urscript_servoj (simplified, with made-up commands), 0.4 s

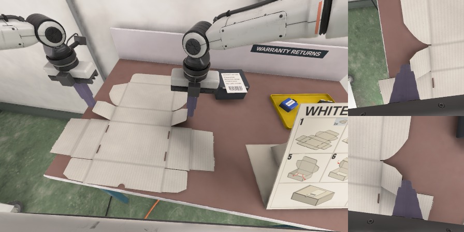R joints 108 8 -124 82 114 -64 66, 489 -37 58, 0 -1 -100, -6 -100 1, 0. L joints 103 50 -118 86 100 -74 29, 513 329 59, 0 1 -100, -7 -100 -1, 0. Torso joints 384. Head 3 53. Camera 143 4 494, 60 3 -80, 5 -100 0
right: servoj([1.8812, 0.1425, -2.1591, 1.4292, 1.9933, -1.1170, 1.1561])
right: rq_move(255)
left: servoj([1.8050, 0.8699, -2.0547, 1.5052, 1.7381, -1.2849, 0.5099])
left: rq_move(255)
set_torso([0.384])
set_head([0.0510, 0.9301])

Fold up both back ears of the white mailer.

right: servoj([1.8297, 0.1751, -2.1966, 1.4542, 1.9399, -1.0487, 1.1587])
right: rq_move(253)
left: servoj([1.7584, 0.8766, -2.1012, 1.4638, 1.7385, -1.2034, 0.4588])
left: rq_move(254)
set_head([0.0494, 0.9295])
